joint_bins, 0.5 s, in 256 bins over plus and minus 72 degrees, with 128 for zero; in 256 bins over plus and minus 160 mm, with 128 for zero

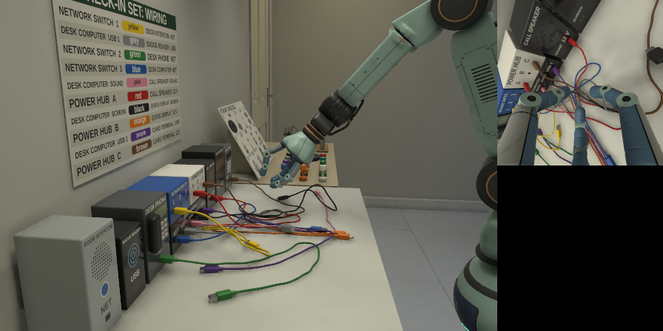R joints 26 2 123 80 24 80, 492 -140 108, 67 6 -74, -73 -9 -67, 35, tips 0 -25 147, 22 13 147, -22 13 147. Torso joints 115. Base. Camera 354 903 381, 18 -96 -22, -98 -19 -1

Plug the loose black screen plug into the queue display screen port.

164 142 128 147 163 85 62 128 128 128 128 128 128 128 128 128 128 128 128 128
